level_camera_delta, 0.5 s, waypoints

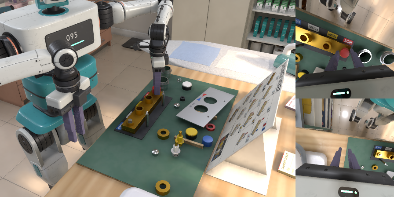R -209 590 658, 0 100 0, 44 0 90, 26. L 40 701 1074, 0 100 0, -6 0 100, 45. Base. Camera 762, 0 57 82, 100 0 0

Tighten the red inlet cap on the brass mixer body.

R500500500 L500500500500500500455 B500500500
